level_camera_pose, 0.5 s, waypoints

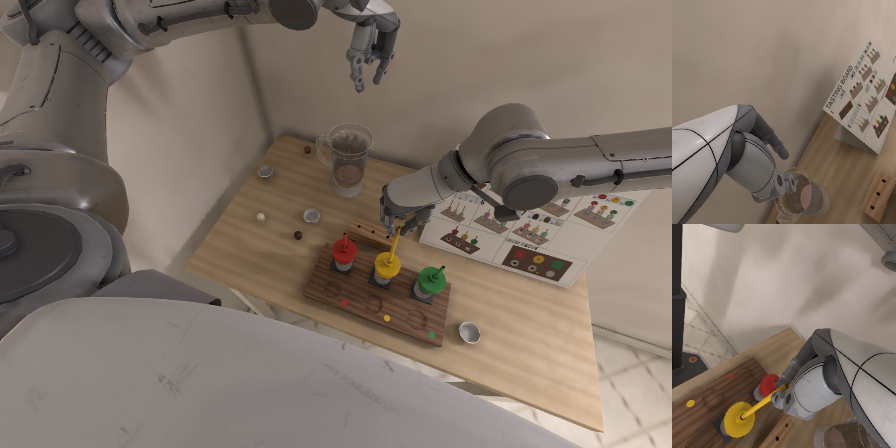R 119 446 259, 0 100 -1, -100 0 0, 0, tips 17 39 134, 18 58 136, 7 48 70, -11 46 62. L 60 273 473, 0 100 0, -78 0 -63, 12, tips 15 -31 134, 17 -71 135, 7 -47 80, -11 -44 71. Base. Head 21 58. Camera 726, 0 85 52, 100 0 0
R530611315500600499400500500000t500500500i500500500m500500500r500500500 L515568368500600500422500437012t500500500i500500500m500500500r500500500 B500500500 E500500

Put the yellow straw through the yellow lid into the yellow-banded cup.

R530624315500600500400500500000t501507498i501492497 E499499
